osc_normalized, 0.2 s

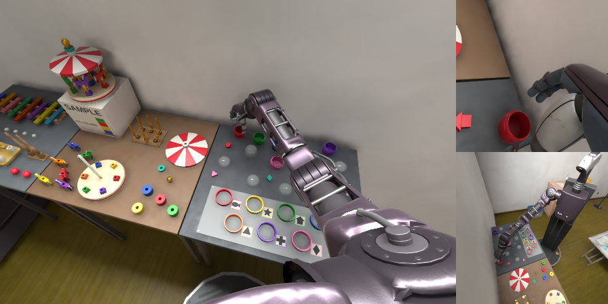R 617 -251 90, 0 1 -100, 100 9 0, 63, tips 13 2 105, 20 78 105, 5 79 105, -8 34 55, -18 33 50. Base. Head -20 54. Camera 120 -28 678, 55 -20 -81, -34 -94 0

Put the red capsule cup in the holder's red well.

[0.077, -0.062, -0.065, 0.000, 0.000, 0.000, -0.66, 0.000, -0.022, -0.002, 0.000, 0.010, 0.001, 0.000, 0.009, 0.000, 0.000, 0.000, 0.000, -0.002, 0.007, 0.003, 0.000, 0.000, 0.000, 0.000, 0.000]
